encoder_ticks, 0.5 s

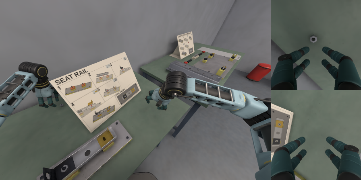R joints 76 52 -71 129 -113 90 14, 451 -134 950, 40 9 -91, -46 -84 -28, 50, tips 18 -33 131, 19 33 131, -19 33 131, -19 -33 131. L joints 61 57 -45 76 57 -109 20, 512 480 915, -5 21 -98, -97 -24 0, 30, tips 19 23 131, 19 -23 131, -19 -23 131, -19 23 131. Torso joints 640. Base. Camera 136 -4 1345, 73 -4 -68, -6 -100 0
2912,2638,1245,3513,760,3074,2212,50,18,-33,131,19,33,131,-19,33,131,-19,-33,131,2742,2700,1531,2909,2701,809,2274,30,19,23,131,19,-23,131,-19,-23,131,-19,23,131,640,0,0,2048

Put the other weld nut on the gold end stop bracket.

2912,2638,1245,3514,760,3074,2213,50,18,-33,131,19,33,131,-19,33,131,-19,-33,131,2720,2666,1518,2881,2679,840,2304,21,19,18,131,19,-18,131,-19,-17,131,-19,18,131,640,0,0,2048
